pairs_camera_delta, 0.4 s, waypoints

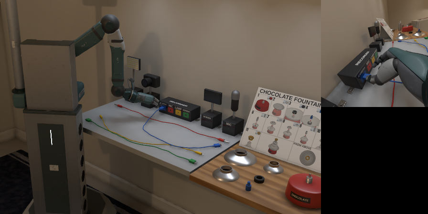R -20 -21 2417, 58 31 75, 75 18 -64, 19, tips 15 23 124, 15 71 126, 6 44 74. Base. Camera 946, 1 -93 -37

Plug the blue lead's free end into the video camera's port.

position x=-13 y=-13 z=-10 rotation rx=-25.3 ry=-11.2 rz=-4.8 grip=-1 thumb thumb_x=+0 thumb_y=+0 thumb_z=+0 index index_x=+0 index_y=+0 index_z=+0 middle middle_x=+0 middle_y=+0 middle_z=+0 | base forward=+0 left=+0 turn_left=+0.0
